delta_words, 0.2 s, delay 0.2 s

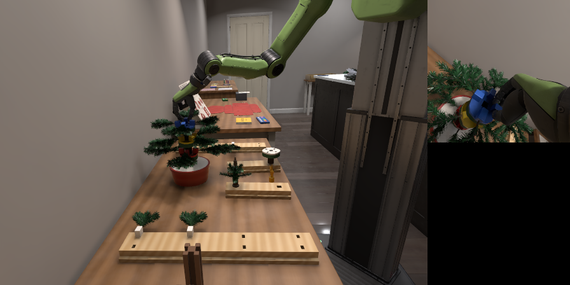R -116 201 881, 2 98 19, -100 1 8, 9, tips 15 34 124, 24 58 125, 6 58 125, -10 43 56. Base. Camera 1170, -2 32 95, 100 5 0

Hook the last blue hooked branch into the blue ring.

R near 1 open 5t500497500i500503500m500503500r500500500 B500500500
